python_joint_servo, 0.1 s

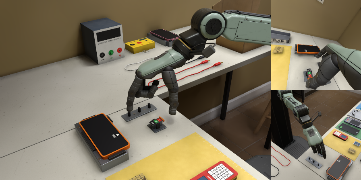R joints 21 3 99 6 -57 13, 621 -151 63, 23 16 -96, 85 -51 12, 66, tips 20 -2 149, 20 113 150, 8 52 90, -14 48 80. Torso joints 738. Camera 893 336 461, -36 -77 -52, -89 46 -6
arm.servo_j([0.363, 0.053, 1.731, 0.098, -0.988, 0.226])
arm.gripper.move(0.066)
arm.move_thumb(0.020, -0.002, 0.149)
arm.move_index(0.020, 0.113, 0.150)
arm.move_middle(0.008, 0.052, 0.090)
arm.move_ring(-0.014, 0.048, 0.080)
torso.move(0.738)

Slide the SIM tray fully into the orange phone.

arm.servo_j([0.353, 0.024, 1.751, 0.049, -0.969, 0.374])
arm.gripper.move(0.059)
arm.move_thumb(0.020, 0.004, 0.149)
arm.move_index(0.020, 0.108, 0.150)
